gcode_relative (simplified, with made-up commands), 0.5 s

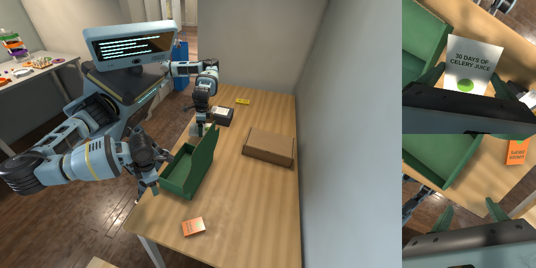R 412 -371 143, 0 1 -100, 76 -65 -1, 74. L 456 40 125, 0 -1 -100, -29 96 -1, 105. Base. Camera 739 -681 780, -27 69 -67, 93 37 1

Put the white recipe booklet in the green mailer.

T2 G91 G1 X5.0 Y-132.6 Z-2.7 A-0.1 B0.2 C-19.0 S102.8
